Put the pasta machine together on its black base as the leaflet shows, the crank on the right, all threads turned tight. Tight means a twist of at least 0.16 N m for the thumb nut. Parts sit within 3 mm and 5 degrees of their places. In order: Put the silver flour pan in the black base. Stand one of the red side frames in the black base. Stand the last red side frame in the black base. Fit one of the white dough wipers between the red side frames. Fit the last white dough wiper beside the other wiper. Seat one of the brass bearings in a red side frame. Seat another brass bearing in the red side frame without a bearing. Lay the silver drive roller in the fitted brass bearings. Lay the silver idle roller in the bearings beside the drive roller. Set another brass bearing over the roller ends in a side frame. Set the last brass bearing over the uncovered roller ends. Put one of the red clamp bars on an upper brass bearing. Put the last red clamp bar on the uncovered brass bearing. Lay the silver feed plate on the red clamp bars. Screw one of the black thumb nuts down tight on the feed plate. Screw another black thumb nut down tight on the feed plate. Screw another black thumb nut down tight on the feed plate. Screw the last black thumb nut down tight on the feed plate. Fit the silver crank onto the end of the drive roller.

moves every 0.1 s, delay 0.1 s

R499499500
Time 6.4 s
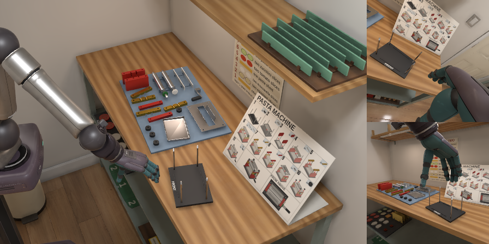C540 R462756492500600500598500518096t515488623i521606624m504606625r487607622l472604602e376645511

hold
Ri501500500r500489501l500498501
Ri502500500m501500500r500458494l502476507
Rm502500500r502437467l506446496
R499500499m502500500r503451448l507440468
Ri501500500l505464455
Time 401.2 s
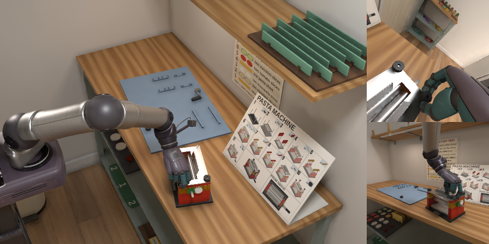C540 R497783512501600500525500403017t513530624i523562625m506564625r490542557l478541551e450679479

R500499500500569500500t505516495m500492497r500501499
R500499500500569500500
R500499500500569500500e511531500
R500499500500570500500
R500499500501570500500
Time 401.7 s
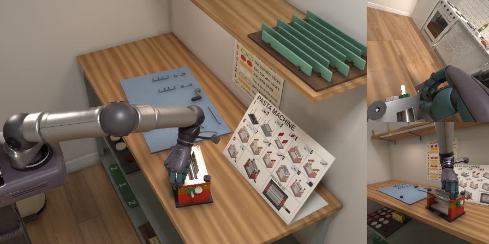C540 R497783512501600499434500425018t515531624i524563625m507564625r490542556l478542551e456691482

R500499499501569500500
R500499499501569500500e495520469
R500499499500569500500t502514496
R499499499500569500500
R499500499500569500500t501515495i499492497e475514444
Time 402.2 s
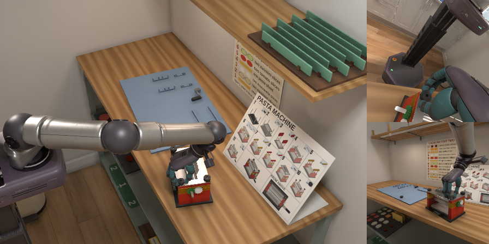C540 R497783511500600499401500514018t516531624i524563625m507564625r490542556l478542551e454698470

R498499500501569499500e467518435
R498499500501569499500e459519432
R499499500501569499500e455509439
R499499500501569500500e453498448
R499499501500569499500e453490456
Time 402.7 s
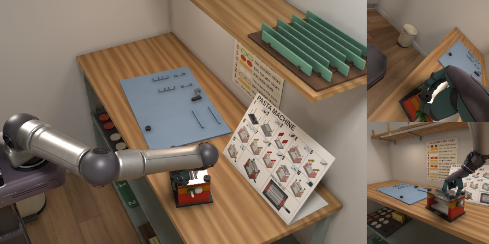C540 R497783511500600499456501590017t515531624i524562625m507563625r490542556l478542551e438702445

R498499501500568499500
R498499501500568499500t502515496i498493498
R498499502501568499500t501511497i499495499m499495498r500501499
R499499501501553499500t501512497i499495499m499494498
R499498501501532499500t502514496i499494499
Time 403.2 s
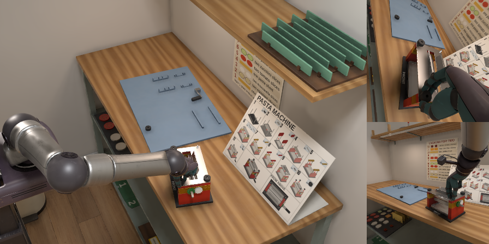C540 R496783511499600499550501587018t515530624i524562625m506563625r490543556l478542551e426682442

Rt503516495i499493498m500492497
Rt503513497i499495499m500494498
Rt502512497i499496499m500495498
hold
Rt502512497
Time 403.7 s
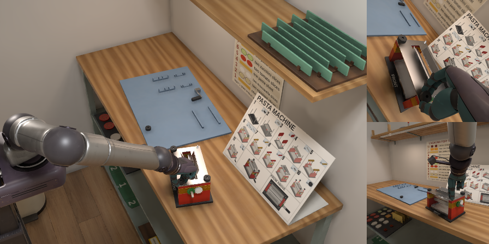C540 R496783511500600500565500576018t515530624i523562625m506563625r490543556l478542551e427676446

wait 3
R499498501500499500500t501508498i499497499m500497499
R499499501500497500500t500502500i500499500m500499500
R499499501500491500500t500499500i500502500m500502500
R499499500500482500500t500497500i500504500m500504500
R499499500500465500500t500494500i500507500m500507500r500499501l500500501
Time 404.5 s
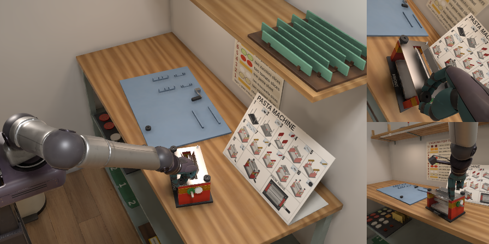C540 R496783512500600500558501581023t515526625i523564625m506565625r490543556l478542551e426681443

R499499499500449500500t500494499i500507500r500498504l500499504
R499499499501437500500t500496499l500499503
R499499499501433500500t500499500m500502500r500499506l501498505
R497500502501430500500r500499505l500500503
R497500503500430500500m501506501r500500504l500500503
